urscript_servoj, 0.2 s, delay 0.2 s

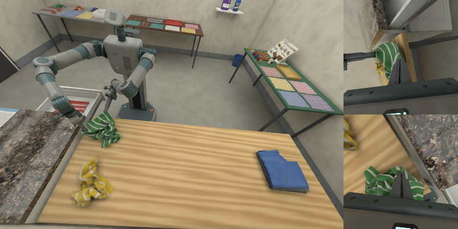R joints 97 22 -105 72 -78 77 -92, 728 -123 910, 0 7 -100, -65 -76 -5, 3. L joints 87 -6 -125 129 21 -107 48, 490 -86 849, 83 -17 -53, -53 4 -85, 2. Torso joints 666. Base. Camera 1176 465 1752, -63 3 -77, -9 99 11
servoj([1.6891, 0.3783, -1.8278, 1.2544, -1.3554, 1.3503, -1.5990]) # right
rq_move(249) # right
servoj([1.5116, -0.1086, -2.1876, 2.2551, 0.3691, -1.8690, 0.8322]) # left
rq_move(252) # left
set_torso([0.666])
set_base([0.000, 0.000, 0.0000])

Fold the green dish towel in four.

servoj([1.7373, 0.4795, -1.7622, 1.3413, -1.2635, 1.3576, -1.4701]) # right
rq_move(244) # right
servoj([1.6711, 0.1322, -1.9056, 2.3796, 0.6880, -1.5891, 0.7115]) # left
rq_move(255) # left
set_torso([0.664])
